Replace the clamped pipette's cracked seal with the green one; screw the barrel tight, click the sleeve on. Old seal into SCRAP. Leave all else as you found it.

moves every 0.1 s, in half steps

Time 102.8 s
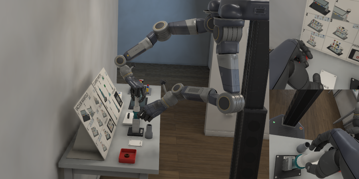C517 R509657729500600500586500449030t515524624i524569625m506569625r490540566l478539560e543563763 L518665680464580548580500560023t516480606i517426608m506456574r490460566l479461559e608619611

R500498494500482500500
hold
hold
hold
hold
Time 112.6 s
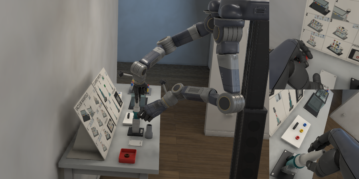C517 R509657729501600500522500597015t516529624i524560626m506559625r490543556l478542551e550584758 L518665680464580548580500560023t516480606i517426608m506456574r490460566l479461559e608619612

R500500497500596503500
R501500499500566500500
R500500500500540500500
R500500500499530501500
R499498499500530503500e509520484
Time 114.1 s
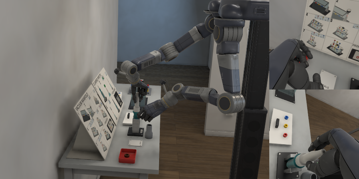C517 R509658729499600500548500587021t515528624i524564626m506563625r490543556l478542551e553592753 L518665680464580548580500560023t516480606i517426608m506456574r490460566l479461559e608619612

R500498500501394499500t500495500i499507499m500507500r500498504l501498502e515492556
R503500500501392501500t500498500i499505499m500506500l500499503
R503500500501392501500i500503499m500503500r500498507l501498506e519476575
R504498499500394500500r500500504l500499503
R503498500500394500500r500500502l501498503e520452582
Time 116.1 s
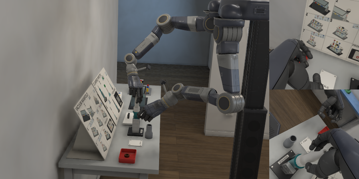C517 R509658729499600499539500408030t515524624i524570625m506569625r490540566l478539559e548556776 L518665680464580548580500560023t516480606i517426608m506456574r490460566l479461559e608619611

R500500497501400499500
R502500496501414499500
R500496492500438500500
R502496493500470500500
hold
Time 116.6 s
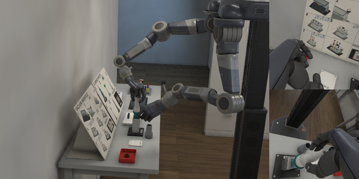C517 R509658729500600500588500453030t515524624i524570625m506569625r490540566l478539559e542563760 L518665680464580548580500560023t516480606i517426608m506456574r490460566l479461559e608619611

hold
hold
Re505514503
Re511526509
Re514532512
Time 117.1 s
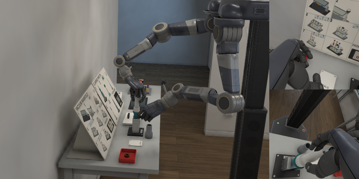C517 R509657729500600500588500453030t515524624i524570625m506569625r490540566l478539559e543566761 L518665680464580548580500560023t516480606i517426608m506456574r490460566l479461559e608619611

R503500500e518534511
Re515536505
Re515534502
Re516536499
Re516536497
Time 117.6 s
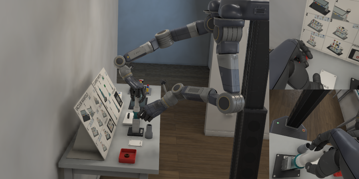C517 R509658729500600500588500453030t515524624i524570625m506569625r490540566l478539559e547576764 L518665680464580548580500560023t516480606i517426608m506456574r490460566l479461559e608619611

Re516534494
Re516534491
Re513532488
Re514530485
Re514528482
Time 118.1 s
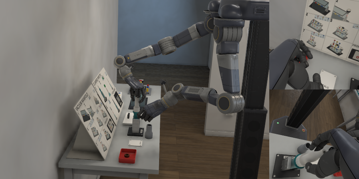C517 R509658729500600500588500452030t515524625i524570625m506569625r490540566l478539559e552585762 L518665680464580548580500560023t516480606i517426608m506456574r490460566l479461559e608619611

Re512528481
Re513526478
Re510526475
Re509522474
Re509520474
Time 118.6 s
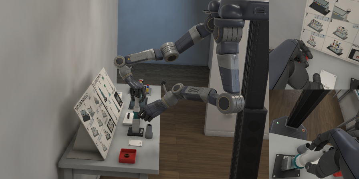C517 R509658729500600500588500452030t515524624i524570625m506569625r490540566l478539559e555593756 L518665680464580548580500560023t516480606i517426608m506456574r490460566l479461559e608619611

Re507518472
Re506516471
Re504514469
Re504512469
Re503510468
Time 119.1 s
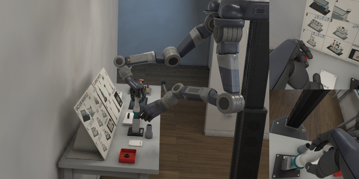C517 R509658729500600500588500452030t515524624i524570625m506569625r490540566l478539559e557598748 L518665680464580548580500560023t516480606i517426608m506456574r490460566l479461559e608619611

Re503508468
Re502506469
Re499502469
hold
hold
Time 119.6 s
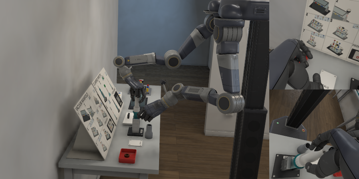C517 R509658729500600500588500453030t515524624i524570625m506569625r490540566l478539559e558600741 L518665680464580548580500560023t516480606i517426608m506456574r490460566l479461559e608619611

hold
Rt500505500i500495500m500495500
hold
Rt500505500i500495500m500495500
Rt500505500i500495500m500495500
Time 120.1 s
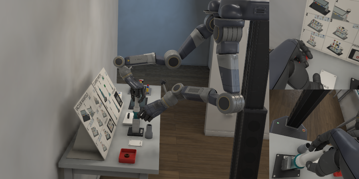C517 R509658729500600500588500453021t515528625i524564625m506564625r490540566l478539559e558600741 L518665680464580548580500560023t516480606i517426608m506456574r490460566l479461559e608619611

Rt499500500i500495500m500495500
Rt500499500i500495500m500495500
Rt500505498i499498499m500499499
Rt501515496i499496498m500496498r500500498l501501499
Rt502523493i498493497m500493496r500500497l501501497
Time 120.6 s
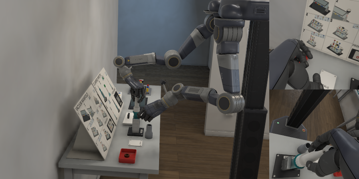C517 R509658729500600500588500453017t515530624i524562625m506561625r490540565l479539559e558600741 L518665680464580548580500560023t516480606i517426608m506456574r490460566l479461559e608619611

Rt502524492i498490497m500491496
Rr500500497
Rt502521493r500500497l500500498e498496515
Rl500500498e497492530
Rm499491496r500500497l500500498e496490531
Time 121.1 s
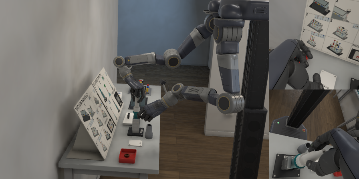C517 R509658729500600500588500453015t515531624i524561625m507561625r490540561l479540555e558599744 L518665680464580548580500560023t516480606i517426608m506456574r490460566l479461559e608619611

Rr500500497l500501498e494488529
Re494486529
Rr500501498l500501498e493484528
Re491482526
Re491480526
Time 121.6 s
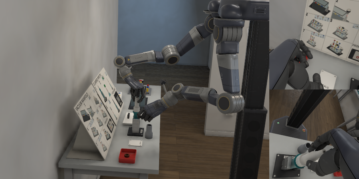C517 R509658729500600500588500453015t515531624i524561625m506561625r491541558l478541552e556596752 L518665680464580548580500560023t516480606i517426608m506456574r490460566l479461559e608619611

Rr499501499l500501499e490478525
Re489476523
Re486474520
Rr500501499e488474519
Re488472519
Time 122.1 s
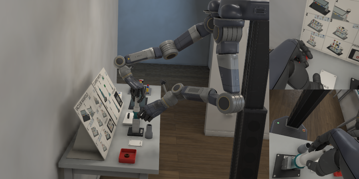C517 R509658729500600500588500453015t515531624i523561625m506561625r490542557l478542551e553589759 L518665680464580548580500560023t516480606i517426608m506456574r490460566l479461559e608619611

Re486470515
Re487470512
Re485468511
Re485466508
Re486466505
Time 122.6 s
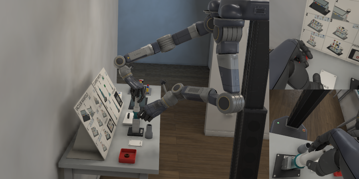C517 R509658729500600500588500453015t515531624i523561625m506561625r490542556l478542551e550581763 L518665680464580548580500560023t516480606i517426608m506456574r490460566l479461559e608619611

Re486466502
Re485468498
Re485468495
Re482466492
Re482466489
